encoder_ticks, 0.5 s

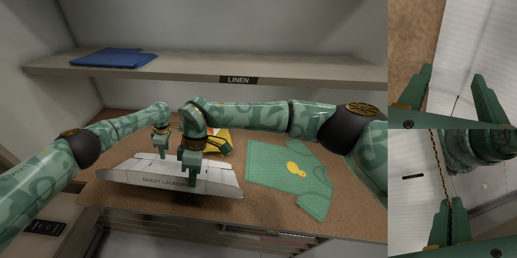R joints 97 5 -98 85 -102 102 -42, 390 35 172, -33 1 -95, -94 4 33, 2. L joints 79 15 -84 43 110 -99 -33, 600 189 50, -9 0 -100, -100 2 9, 51. Torso joints 336. Base. Head 6 40. Camera 151 8 582, 76 7 -65, 10 -100 0
3149,2109,930,3013,882,3213,1571,2,2945,2223,1093,2542,3297,916,1676,51,336,0,0,2048,2112,2505

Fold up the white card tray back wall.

3106,2109,865,3252,638,3097,1884,2,2951,2194,1101,2483,3332,874,1671,51,337,0,0,2048,2112,2505
